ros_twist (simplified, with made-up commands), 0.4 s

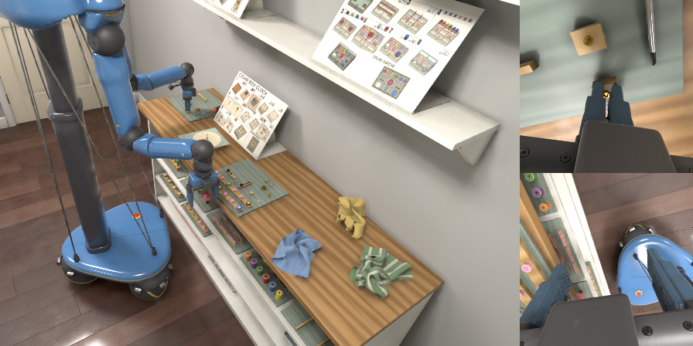R 340 -475 903, 0 0 -100, -98 -21 0, 88. L 428 345 837, 0 0 -100, -18 -98 0, 8. Base. Camera 120 -1501 1862, 31 73 -61, 94 -32 10

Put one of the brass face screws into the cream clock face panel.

right_twist: {linear: {x: 0.000, y: 0.000, z: 0.000}, angular: {x: 0.00, y: 0.00, z: 0.00}}
right_gripper: {position: 0.088}
left_twist: {linear: {x: 0.014, y: -0.045, z: 0.089}, angular: {x: 0.00, y: 0.00, z: 0.32}}
left_gripper: {position: 0.000}
cmd_vel: {linear: {x: 0.000, y: 0.000}, angular: {z: 0.000}}
